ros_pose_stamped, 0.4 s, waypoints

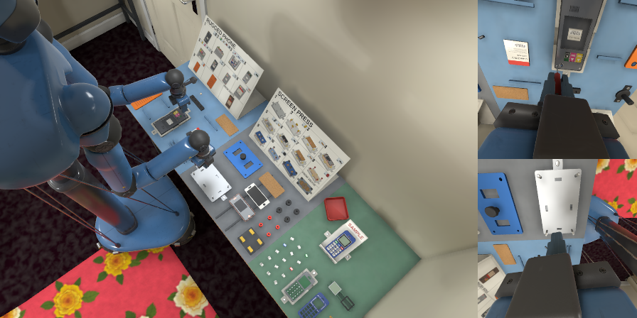R 367 -271 135, 0 0 -100, -99 -15 0, 0. L 459 42 98, 0 1 -100, 7 100 1, 14. Base. Camera 151 -775 1407, 25 31 -92, 79 -62 0
right_pose: {position: {x: 0.3667, y: -0.2709, z: 0.1353}, orientation: {x: 0.760, y: -0.650, z: 0.000, w: 0.003}}
right_gripper: {position: 0.0000}
left_pose: {position: {x: 0.4590, y: 0.0415, z: 0.0983}, orientation: {x: 0.034, y: 0.999, z: 0.003, w: 0.001}}
left_gripper: {position: 0.0138}
base: {forward: 0.0000, left: 0.0000, turn_left: 0.000}

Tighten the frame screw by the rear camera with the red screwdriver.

right_pose: {position: {x: 0.3668, y: -0.2712, z: 0.1356}, orientation: {x: 0.759, y: -0.650, z: 0.000, w: 0.003}}
right_gripper: {position: 0.0004}
left_pose: {position: {x: 0.4597, y: 0.0403, z: 0.1022}, orientation: {x: -0.275, y: 0.961, z: 0.002, w: -0.001}}
left_gripper: {position: 0.0005}
base: {forward: -0.0001, left: -0.0006, turn_left: 0.000}
